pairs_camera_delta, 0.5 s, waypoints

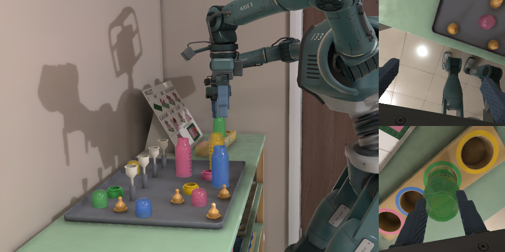R 125 -49 2037, 3 98 19, 71 -15 69, 39. L 83 -43 1153, 3 98 19, 11 -19 98, 110. Base. Camera 468, -3 -98 -19

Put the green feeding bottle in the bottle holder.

R: position x=+1 y=+4 z=-1 rotation rx=-0.1 ry=+0.0 rz=+0.0 grip=-5 | L: position x=+0 y=+0 z=+0 | base forward=+0 left=+0 turn_left=+0.0
